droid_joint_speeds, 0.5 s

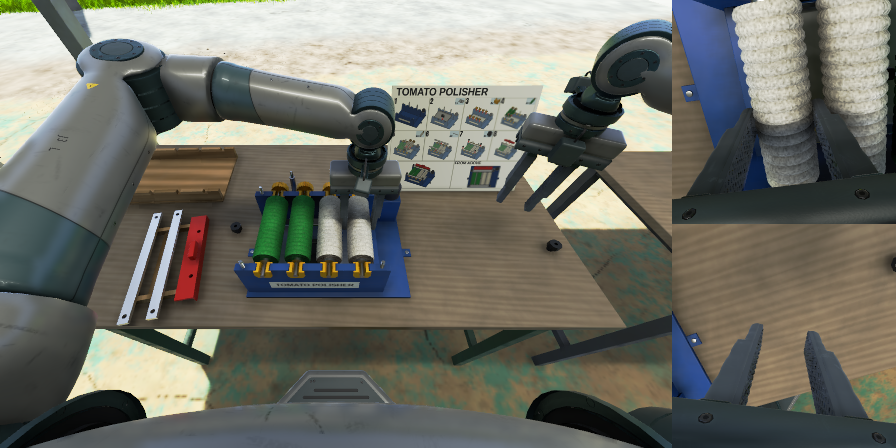R joints 101 68 -90 120 -81 97 -99, 489 -379 187, 0 0 -100, -46 -89 0, 42. L joints 96 10 -97 108 94 -83 -83, 490 -55 107, 0 0 -100, 0 100 0, 55. Torso joints 678. Base. Head 0 52. Camera 131 -2 568, 61 0 -79, 0 -100 0

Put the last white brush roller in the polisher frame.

[0.00, 0.00, 0.00, 0.00, 0.00, 0.00, 0.00, 0.67, 0.01, 0.00, 0.01, 0.00, 0.01, -0.01, 0.00, 0.45, 0.000, 0.000, 0.000, 0.000, 0.00, 0.00]
